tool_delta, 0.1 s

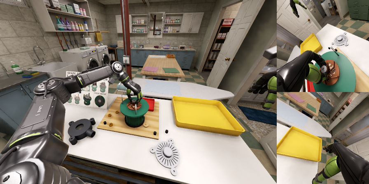R 469 215 289, 0 100 -1, 50 1 87, 96, tips 15 -12 123, 21 106 124, 4 106 125, -13 107 122, -28 104 102. L -28 369 464, -1 100 0, -96 -1 26, 21, tips 15 -28 124, 23 -63 125, 6 -64 125, -10 -40 66, -22 -39 59. Base. Camera 1424, 0 55 84, 100 0 0

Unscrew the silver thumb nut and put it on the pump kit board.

R500500500 L500500500499501457482t502481494i499507497m499508496r500500497l501500497 B500500500
